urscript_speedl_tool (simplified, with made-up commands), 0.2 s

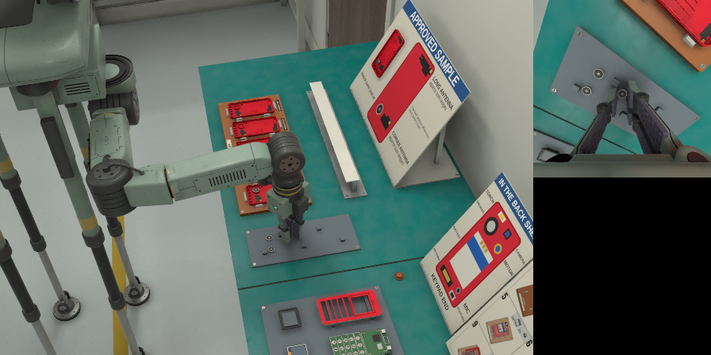R -9 1180 1030, 0 100 0, 71 0 71, 13. Base. Camera 1203, -4 70 72, 100 5 0

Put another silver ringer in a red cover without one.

speedl(in_tool([0.055, 0.026, -0.058, 0.03, 0.04, 0.19]), a=5)
rq_move(236)
set_base([0.000, 0.000, 0.00])
